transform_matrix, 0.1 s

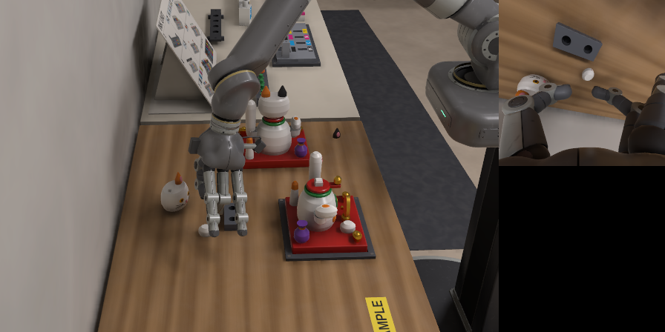R 691 219 68, 22 11 -97, -32 95 3, 33, tips 0 -29 158, 30 125 157, 0 27 160, -30 125 157. Base. Camera 647 1365 904, -3 -84 -54, -100 4 0
matrix: -0.921 -0.323 0.218 0.691 -0.306 0.946 0.108 0.219 -0.240 0.033 -0.970 0.068; gripper: 0.033; thumb: 0.000 -0.029 0.158; index: 0.030 0.125 0.157; middle: 0.000 0.027 0.160; ring: -0.030 0.125 0.157
base: 0.000 0.000 0.000

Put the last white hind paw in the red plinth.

matrix: -0.796 -0.571 0.202 0.696 -0.543 0.821 0.179 0.234 -0.268 0.033 -0.963 0.051; index: 0.030 0.124 0.157
